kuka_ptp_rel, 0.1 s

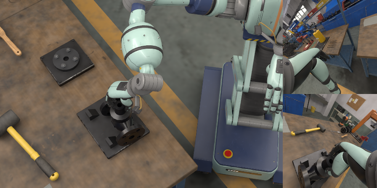R joints -38 123 39 90 85 -105 123, 496 -529 1007, 2 1 -100, -27 -96 -1, 26, tips 13 27 124, 24 70 125, 5 66 125, -10 43 56. L joints 124 8 -80 97 87 -100 88, 447 -75 1138, 0 0 -100, -100 0 0, 96, tips 15 12 123, 21 -106 124, 4 -106 125, -13 -107 122. Torso joints 284. Camera 1163 -287 2290, -49 -12 -86, -18 98 -4

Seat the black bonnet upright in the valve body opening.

R: PTP_REL {A1 -1.77, A2 2.75, A3 -1.33, A4 -5.04, A5 5.24, A6 -2.04, A7 6.20}
R: GRIP(11.2)
L: PTP_REL {A1 0.10, A2 -0.06, A3 0.06, A4 -0.08, A5 0.07, A6 -0.08, A7 -0.02}
